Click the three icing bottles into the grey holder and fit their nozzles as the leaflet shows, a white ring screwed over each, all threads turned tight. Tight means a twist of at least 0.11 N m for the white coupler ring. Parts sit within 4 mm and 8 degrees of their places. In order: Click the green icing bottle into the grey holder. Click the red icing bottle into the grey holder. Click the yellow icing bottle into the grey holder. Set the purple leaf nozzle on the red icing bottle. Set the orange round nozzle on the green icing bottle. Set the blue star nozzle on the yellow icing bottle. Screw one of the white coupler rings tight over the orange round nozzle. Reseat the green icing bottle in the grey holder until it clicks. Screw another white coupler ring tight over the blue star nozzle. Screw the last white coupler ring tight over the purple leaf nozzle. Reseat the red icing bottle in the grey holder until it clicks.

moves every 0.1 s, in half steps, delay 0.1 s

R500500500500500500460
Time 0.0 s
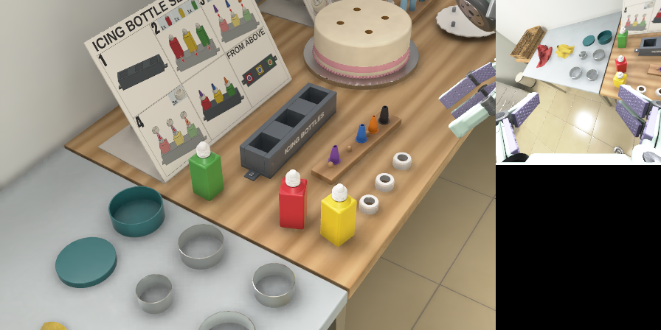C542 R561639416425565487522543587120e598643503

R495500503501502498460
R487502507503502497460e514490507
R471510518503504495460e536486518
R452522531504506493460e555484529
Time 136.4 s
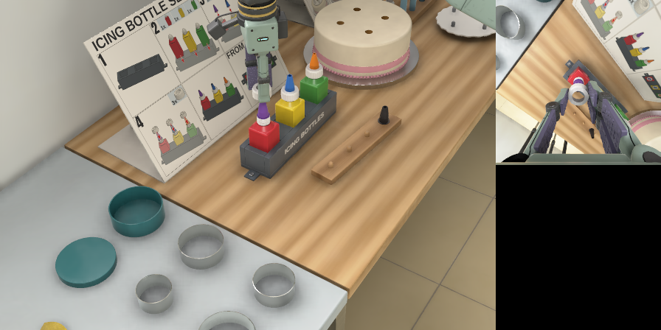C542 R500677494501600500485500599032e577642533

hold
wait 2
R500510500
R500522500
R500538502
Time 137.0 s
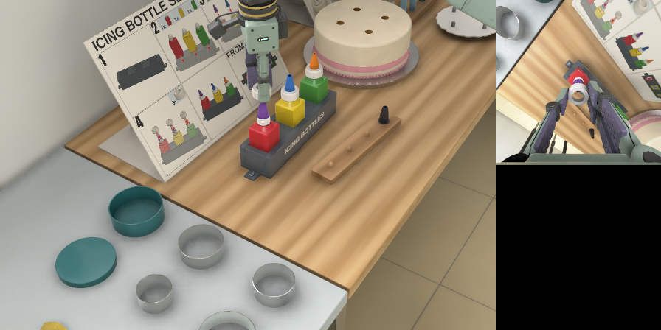C542 R500678494500600500485500599032e577642533

R500546500
R500544500
R500536500
R500528500e504510507
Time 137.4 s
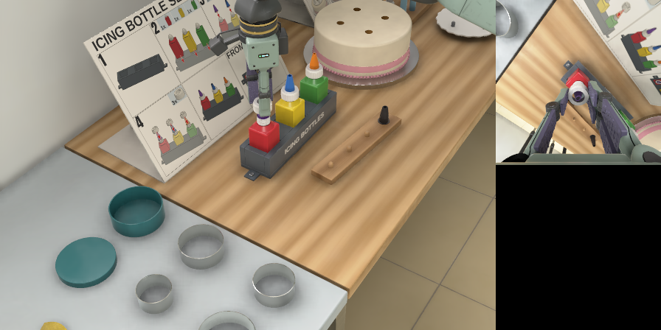C542 R500686494500600500485500599032e577647535

R500520500500508500500e503500503
R500510500500546500500
R500506500500588500500
R500506500500610500500e502494501
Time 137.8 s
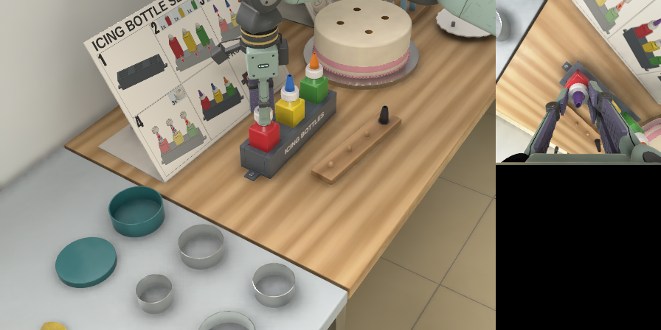C542 R500690494500600500506500600032e578648536

R500506500500620500500
R500506500500620498500e501486498
R500506500500618498500
R500506500500620500500e504484499
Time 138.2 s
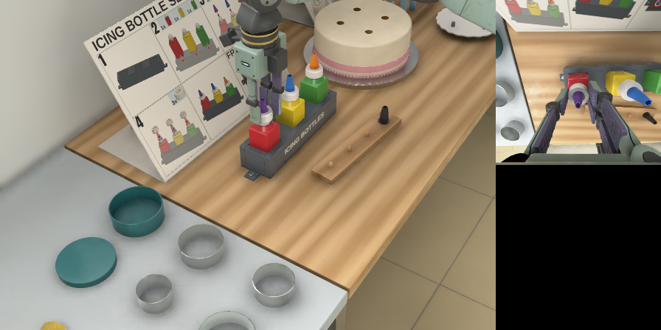C542 R500690494500600500570500571032e578646536

R500506500500618500500
R500506500500618498500e501488498
R500506500500618498500
R500506500500620500500e504486499
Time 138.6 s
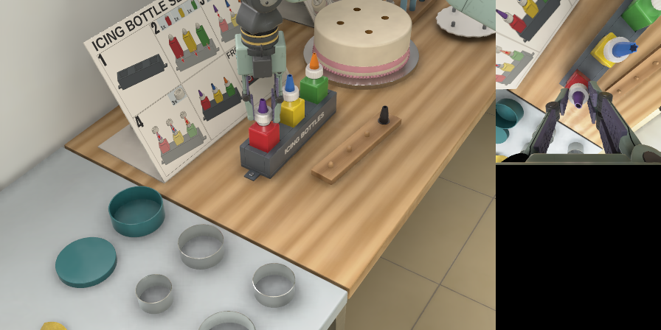C542 R500690494500600500599500484032e579643536

R500506500500620500500
R500506500500620498500e503482495
R500506500500618498500
R500506500500618500500e505480497
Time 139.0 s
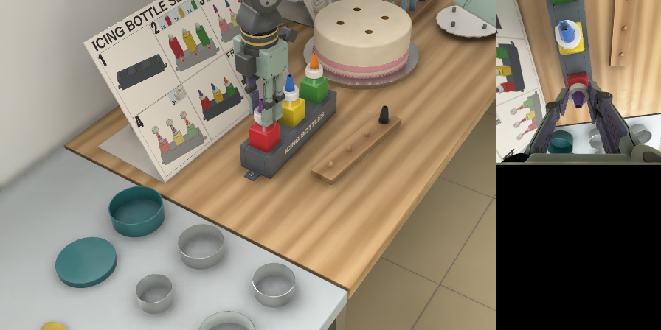C542 R500690494500600500554500416032e580639535

R500506500500618500500
R500506500500620500500e505480495
R500506500500620498500
R500506500500620500500e498502500
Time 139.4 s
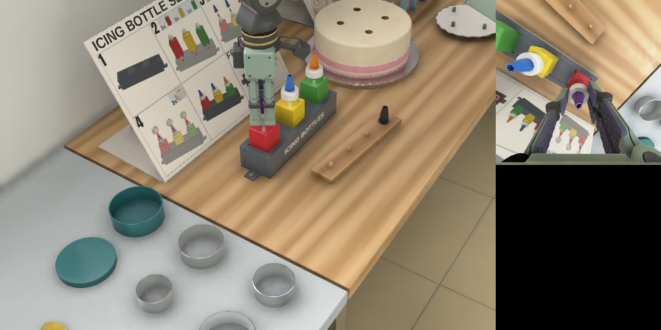C542 R500690494500600500484500401032e581636534

R500506500500618500500
R500506500500616500500
R500506500500620500500e500502500
R500506500500618500500
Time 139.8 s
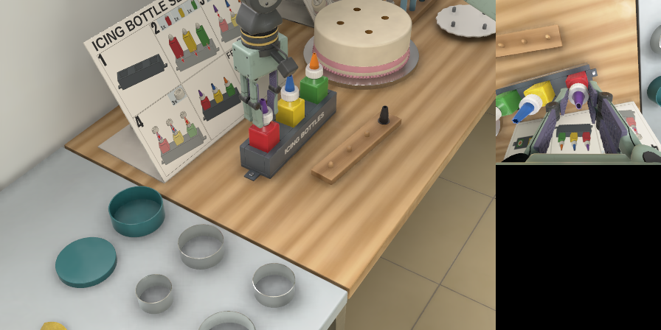C542 R500691494500600500416500446032e581636534

R500506500500620500500
R500506500500618500500
R500506500500612500500e505482495
R500506500500572500500
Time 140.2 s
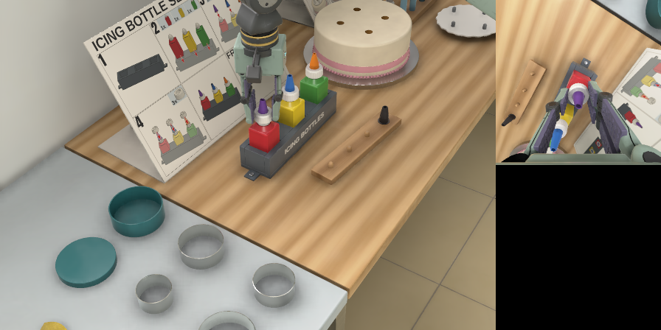C542 R500691494500600500404500527032e581635534

hold
R500506500500506500500
hold
hold
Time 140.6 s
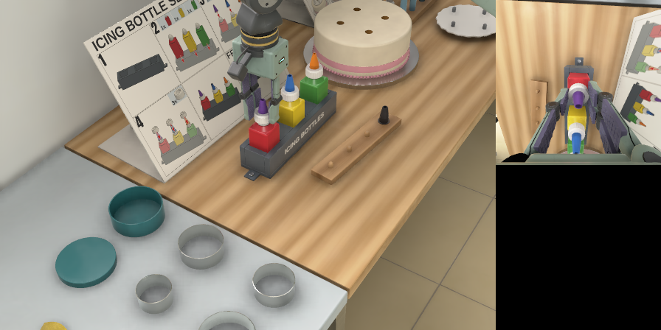C542 R500691494500600500417500556032e582633533

R500502500500500500511
R500500498500492500500
R500500498500450500500
R500500498500404500500e495516505
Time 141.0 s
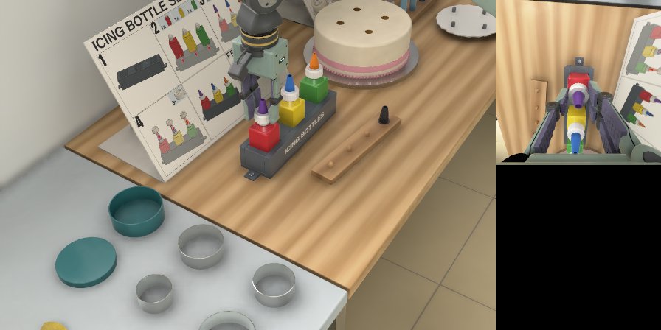C542 R500691494500600500414500551032e582633533

R500500500500380500500
R500500500500374500500e495520505
R500502500500374500500
R500500500500376500500e495518503
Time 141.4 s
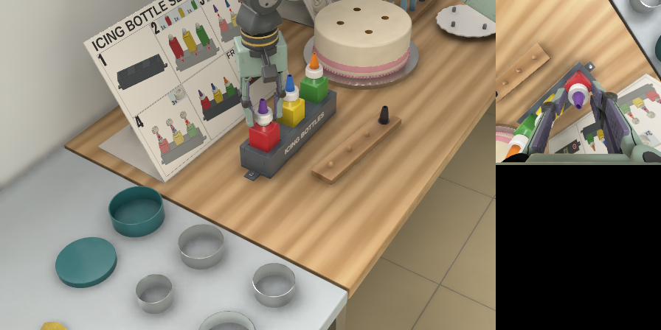C542 R500691494500600500404500470044e581637535

R500500500500374500500
R500500500500374500500e494514501
R500502500500376500500
R498500500500376500500e496514501
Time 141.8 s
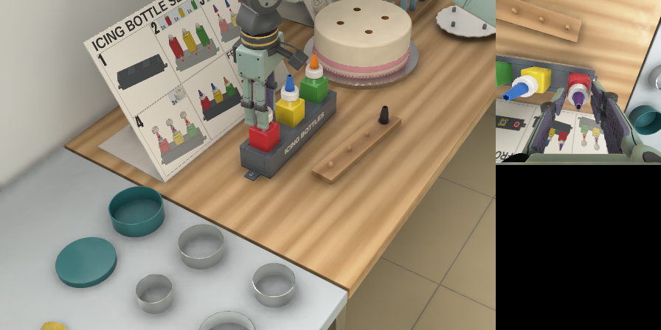C542 R500691494500600500464500407044e580641536

R500500500500378500500
R500500500500378500500e496512501
R500502500500374500500
R500500500500374500500e496512499
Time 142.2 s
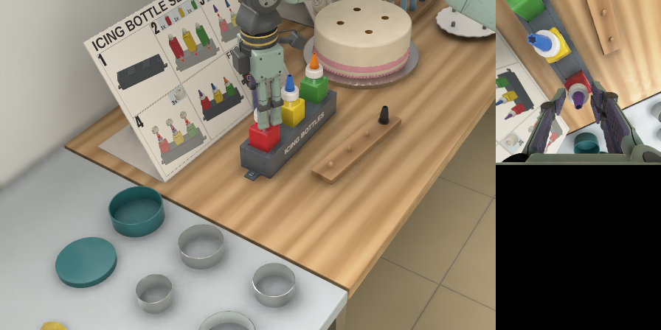C542 R500691494500600500560499420044e579645536

R498500500500376500500
R500500500500376502500e499512502
R500500498500374500500
R500500500500376500500e498508500
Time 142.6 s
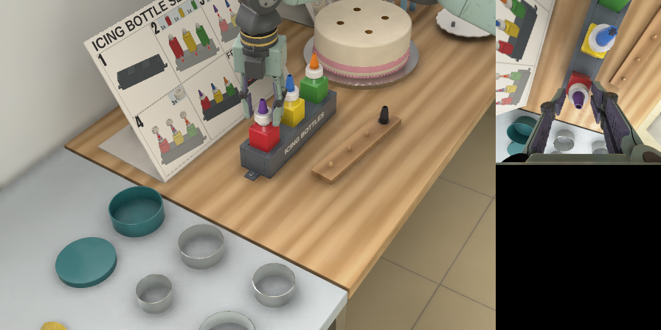C542 R500691494500600500599500486044e578648536

R500502498500378500500
R500500500500376500500e500504500
R500500500500376500500
R500500500500374500500e498510500
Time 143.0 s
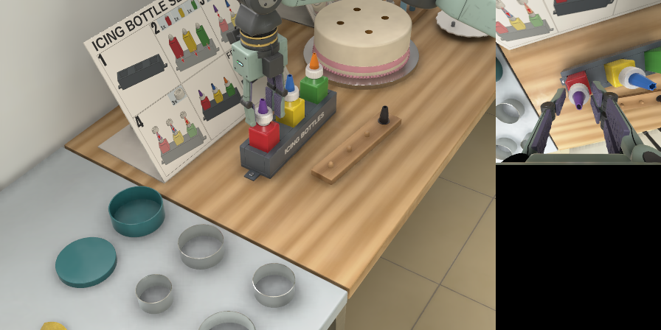C542 R500691494500600500573500568044e577649536

R500500500500376500500
R500500500500384500482e500502500
R500502500500426500500
hold
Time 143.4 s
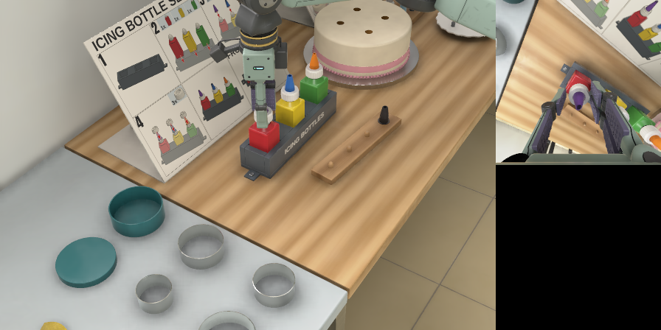C542 R500691494500600500495500600036e577651536

R500498500
R500498500500500500500
hold
R500498500500508500492
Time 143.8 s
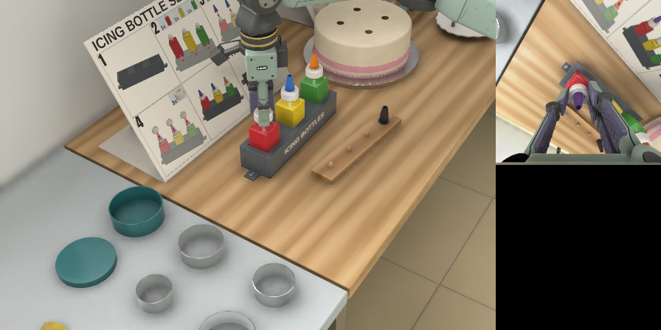C542 R500691494500600500493500600032e577651536

R500500500500550500500
R500500500500596500500e502494501
R500500500500620500500
R500500500500626500500e502488500
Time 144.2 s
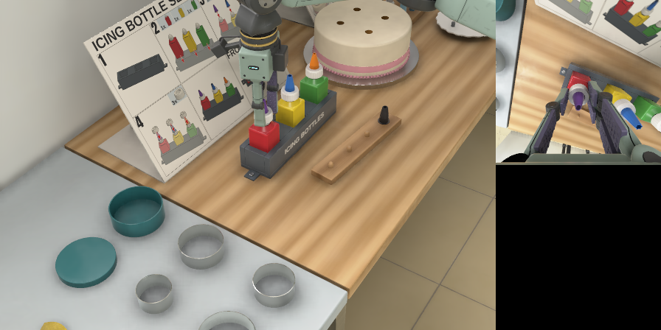C542 R500691494500600500537500593032e577651536

R500500500500624500500
R500500500500626500500e502488500
R500500500500624500500
R500500500500624500500e502488500
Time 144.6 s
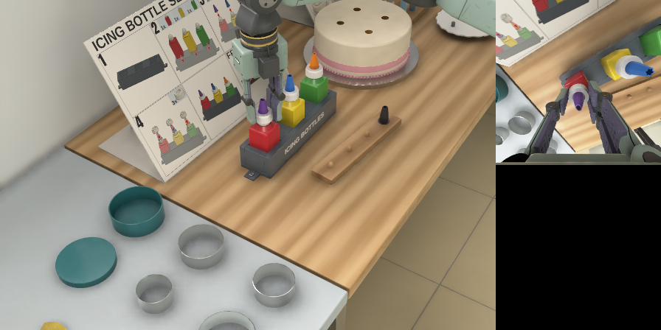C542 R500691494500600500598500518032e578649536

R500500498500624500500
R500500498500624500500e501486498
R500500498500628500500
R500500500500624500500e504484499
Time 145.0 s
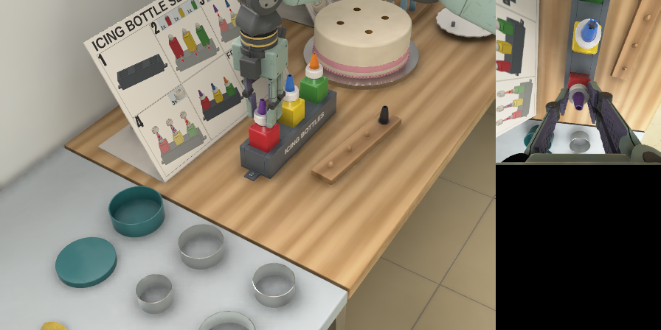C542 R500691494500600500576500435032e578646536

R500500500500624500500
R500500500500626500500e503482497
R500500500500624500500
R500500500500626500500e506484499
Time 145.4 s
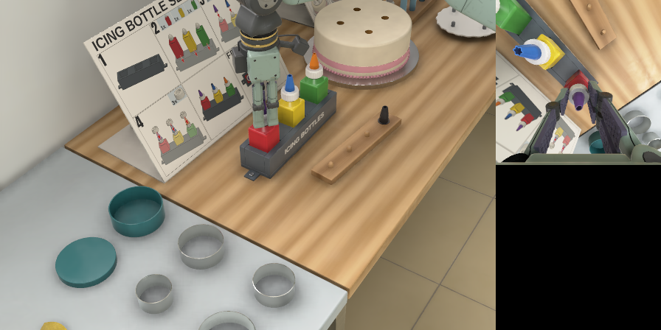C542 R500691494500600500509500400032e579644536

R500500500500626500500
R500500500500626500500e508478498
R500500500500626500500
R500500500500626500500
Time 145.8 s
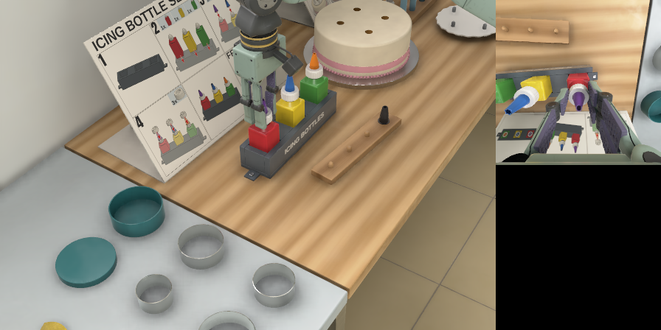C542 R500691494501600500428501431032e580640535

R500500500500626502500e505480497
R500500500500626502500
R500500500500624500500e507476494
R500500500500618500500
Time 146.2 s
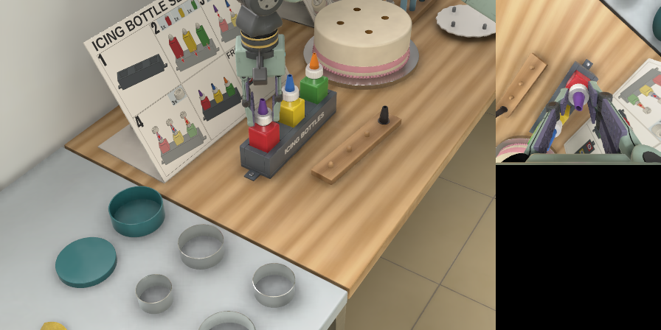C542 R500691494500600500401500515032e581637534

R500498500500574500500
R500498500500528500500
R500498500500506500500
hold
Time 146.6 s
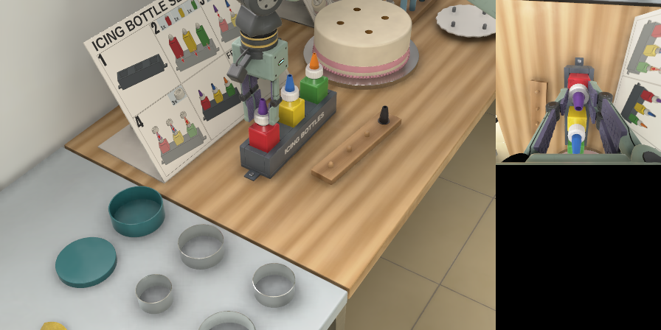C542 R500691494501600500417501556032e581634534

hold
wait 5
R500498500500500500511
hold
hold
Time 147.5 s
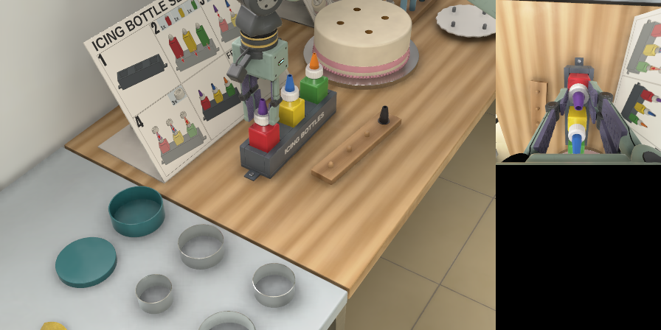C542 R500691494500600500417500556035e581634534

hold
hold
hold
R500502500500472500500
R500502500500426500500e499510504
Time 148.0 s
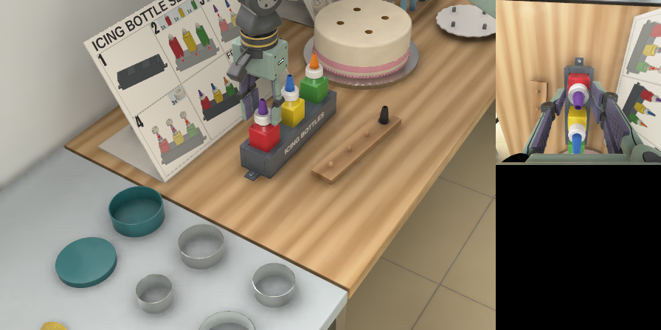C542 R500691494500600500417500556043e581634534

R502502500500390500500
R502498500500378500500e498518507
R500500500500374500500
R498500500500376500500e495520503
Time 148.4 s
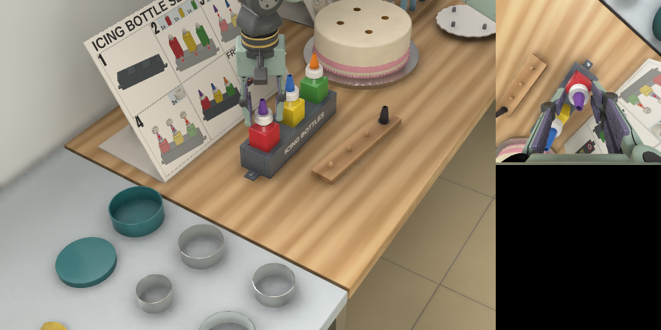C542 R501691494500600500400500492043e581637535

R498500500500374500500
R500500500500374500500e497514503
R500500500500378500500
R500500500500376500500e496514501
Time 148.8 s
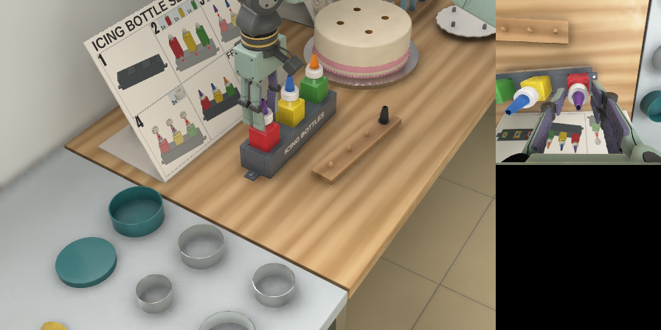C542 R500691494500600500444500417043e580641536

R500502500500374500500
R500500500500374500500e496514501
R500500500500374500500
R500500500500376500500e496510499
